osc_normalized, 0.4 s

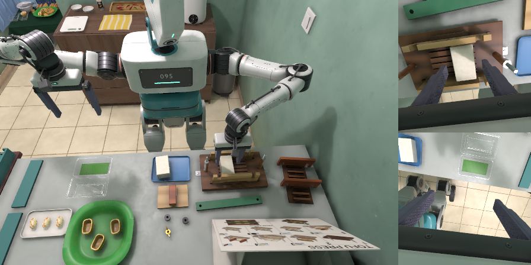R 286 -311 1111, 1 1 -100, 0 -100 -1, 128. L 409 226 907, 0 0 -100, -1 -100 0, 74. Base. Camera 849 53 1712, -59 7 -80, 9 100 2

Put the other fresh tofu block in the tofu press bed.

[-0.028, -0.041, 0.000, 0.000, 0.000, 0.000, -1.00, -0.047, -0.346, 0.318, 0.002, 0.006, 0.035, -0.16, 0.000, 0.000, 0.000]
